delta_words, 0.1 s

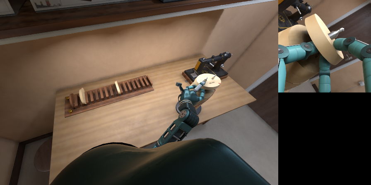R 345 485 395, 75 -2 66, 58 -47 -67, 21, tips 0 -18 150, 21 12 152, -12 7 150. Base. Head -36 54. Camera 801, 0 81 59, 100 0 0

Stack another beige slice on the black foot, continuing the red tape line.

R down 6 near 1 tipnear 4 tipleft 4 open 22t500485504i502501500m484509503 B500500500
